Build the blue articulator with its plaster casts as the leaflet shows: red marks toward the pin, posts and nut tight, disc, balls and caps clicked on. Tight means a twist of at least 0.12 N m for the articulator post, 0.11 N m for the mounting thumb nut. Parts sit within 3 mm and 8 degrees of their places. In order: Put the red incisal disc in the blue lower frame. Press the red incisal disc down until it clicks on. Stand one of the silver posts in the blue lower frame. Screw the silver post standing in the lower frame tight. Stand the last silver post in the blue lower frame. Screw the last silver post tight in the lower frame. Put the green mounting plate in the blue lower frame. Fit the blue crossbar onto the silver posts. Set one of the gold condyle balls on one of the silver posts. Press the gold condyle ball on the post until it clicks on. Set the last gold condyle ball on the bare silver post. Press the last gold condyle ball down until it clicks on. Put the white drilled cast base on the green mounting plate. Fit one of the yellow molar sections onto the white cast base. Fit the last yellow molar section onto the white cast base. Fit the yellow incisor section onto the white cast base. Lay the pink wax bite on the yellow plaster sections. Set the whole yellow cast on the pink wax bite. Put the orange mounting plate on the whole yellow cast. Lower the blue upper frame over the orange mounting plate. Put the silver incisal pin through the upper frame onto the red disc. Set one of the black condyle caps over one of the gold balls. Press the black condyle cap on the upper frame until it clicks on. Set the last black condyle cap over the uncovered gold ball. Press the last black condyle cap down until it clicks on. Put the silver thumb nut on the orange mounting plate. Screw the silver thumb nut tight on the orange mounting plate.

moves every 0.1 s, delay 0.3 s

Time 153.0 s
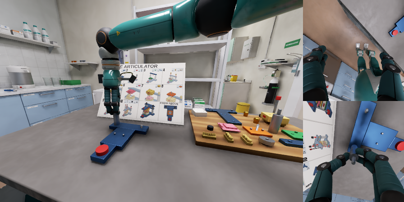C514 R466530342500600504505504400011t500484645i512513646m488512646e536466313 L419491269500600500591500541126t500575645i512426647m488426647e379446207 E476514

R500499499500513500500
R500499499500512500500
R500499499501512501500
R500499499501513501500
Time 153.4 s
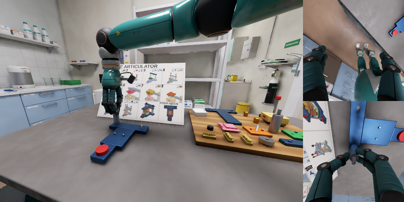C514 R466530342500600503484503401011t500484645i512513646m488512646e536466313 L419491269500600500591500541126t500575645i512426647m488426647e379446207 E476514

R500499499500513500500
R500499499500513500500
R500499499500513501500
R500499499500513501500
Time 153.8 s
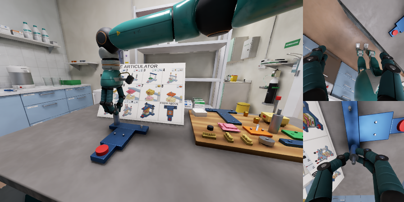C514 R466530342500600504465504406011t500484645i512513645m488512646e536465313 L419491269500600500591500541126t500575645i512426647m488426647e379446207 E476514

R500499499500513500500
R500499499500513500500
R500499499500512501500
R500499499500512501500
